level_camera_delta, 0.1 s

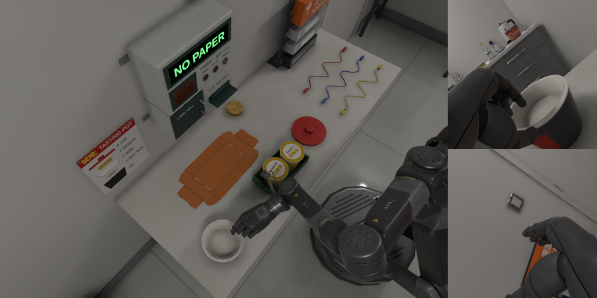R 635 500 939, -95 -2 32, 31 18 93, 96, tips 15 -12 123, 21 106 124, 4 106 125, -13 107 122, -28 104 102. L 47 1020 276, -44 86 -27, 72 52 47, 19, tips 15 -22 124, 15 -70 125, 6 -43 71, -10 -41 61, -21 -40 55. Base. Camera 1124, 0 87 50, 100 0 0

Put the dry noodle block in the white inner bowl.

R500500500500500500500 L500492499500500500507t500508500i500493500m500500502r500501505l500500503 B500500500
